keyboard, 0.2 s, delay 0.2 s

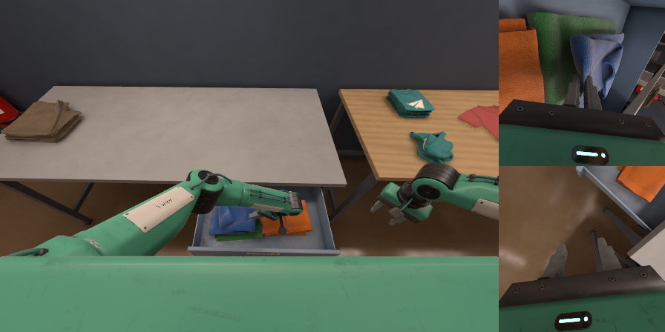R 437 590 224, 0 100 -1, -71 1 70, 50. L 14 818 304, -72 69 2, -69 -72 2, 8. Base. Head 0 54. Camera 1540, 0 81 58, 100 0 0

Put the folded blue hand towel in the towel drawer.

L> d7 f3 x3
